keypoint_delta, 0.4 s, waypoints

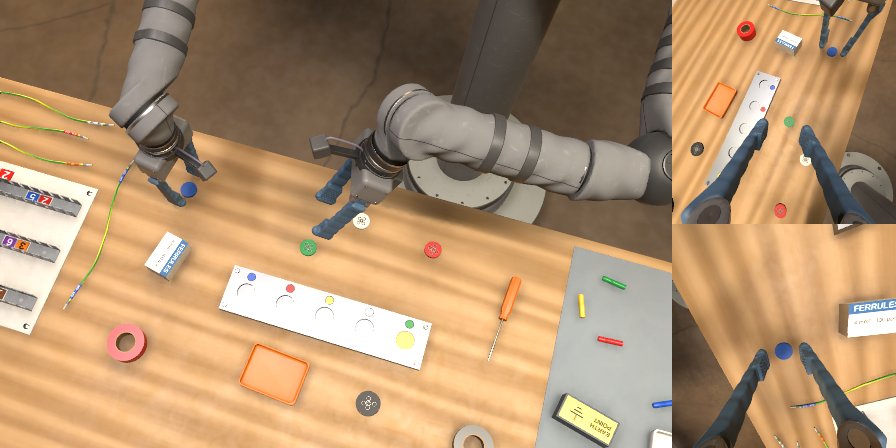R -280 1118 509, 2 100 -1, -44 0 -90, 48. L -24 999 404, -48 87 -15, 6 21 98, 50. Camera 1147, -1 93 36, 100 1 0

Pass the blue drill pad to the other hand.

R503516499487499481506499521 L500500500500501500499501500
